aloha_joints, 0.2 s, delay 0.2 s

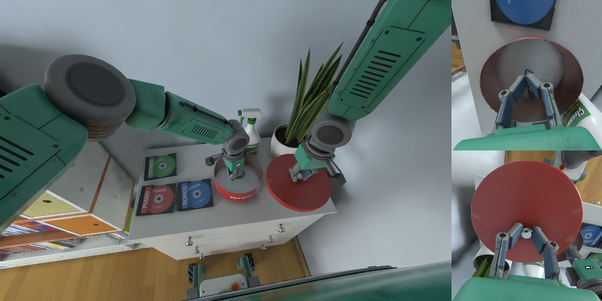R joints 134 -1 2 133 -45 -2 48, 348 -278 215, 0 0 -100, 1 100 0, 18. L joints 91 -17 44 67 -67 -49 6, 459 -88 93, 0 0 -100, 94 35 0, 2. Torso joints 487. Base. Head -9 52. Camera 119 -14 684, 61 -9 -79, -15 -99 0
[1.593, -0.304, 0.773, 1.176, -1.171, -0.855, 0.104, 0.01, 2.341, -0.014, 0.037, 2.315, -0.792, -0.031, 0.838, 0.16, 0.487, 0.000, 0.000, 0.000, -0.150, 0.902]

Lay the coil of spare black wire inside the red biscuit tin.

[1.471, -0.315, 0.764, 1.073, -1.242, -0.850, 0.090, 0.00, 2.341, -0.012, 0.038, 2.315, -0.793, -0.032, 0.838, 0.01, 0.487, 0.000, 0.000, 0.000, -0.149, 0.902]
